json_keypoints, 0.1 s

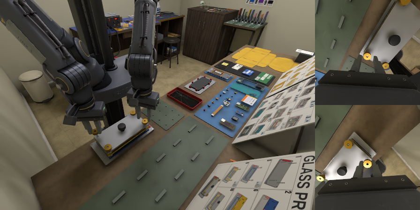R 338 -289 96, 0 0 -100, -64 -76 0, 23. L 415 -112 100, 0 0 -100, -89 -45 0, 35. Base. Camera 755 -377 533, -54 54 -65, 70 72 1
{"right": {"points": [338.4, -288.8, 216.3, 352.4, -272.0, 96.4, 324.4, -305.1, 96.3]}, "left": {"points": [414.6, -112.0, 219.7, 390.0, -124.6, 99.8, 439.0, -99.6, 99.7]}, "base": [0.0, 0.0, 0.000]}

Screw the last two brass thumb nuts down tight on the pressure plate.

{"right": {"points": [338.0, -288.2, 216.5, 349.1, -274.7, 96.5, 326.9, -301.0, 96.5]}, "left": {"points": [414.9, -110.6, 220.1, 390.4, -123.3, 100.1, 439.4, -98.3, 100.1]}, "base": [0.1, 0.0, 0.000]}
